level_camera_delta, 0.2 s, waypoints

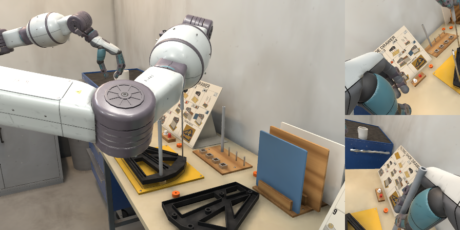R 32 228 1077, -22 97 14, 26 -8 96, 2, tips 21 45 153, 34 67 155, 9 68 154. L -276 222 1346, 0 100 0, -98 0 -18, 22, tips 21 -37 153, 33 -79 155, 9 -80 155. Base. Camera 547, 0 30 96, 100 1 0

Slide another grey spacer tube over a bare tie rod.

R502532496502500502498t501507498i499496499m500497499 L501500500500500500501t500500500i500500500m500500500
